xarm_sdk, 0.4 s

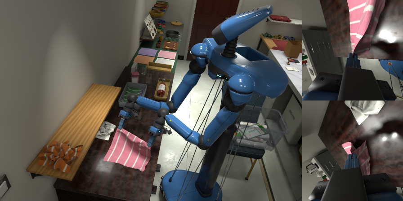R 625 -179 150, 45 33 -83, -67 -49 -56, 2. L 475 30 150, 46 33 -83, -67 -49 -56, 2. Base. Camera 879 1018 1247, -30 -76 -57, -95 31 7
right.set_servo_cartesian([624.7, -179.5, 149.5, -145.8, 0.1, -53.9])
right.set_gripper_position(21)
left.set_servo_cartesian([474.8, 29.9, 150.1, -145.7, -0.1, -54.0])
left.set_gripper_position(21)
base.move(0.0, 0.0, 0.0)

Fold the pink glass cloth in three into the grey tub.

right.set_servo_cartesian([618.9, -194.3, 206.4, -138.7, 0.1, -63.6])
left.set_servo_cartesian([506.3, 38.9, 207.3, -138.8, -0.1, -63.4])
left.set_gripper_position(24)
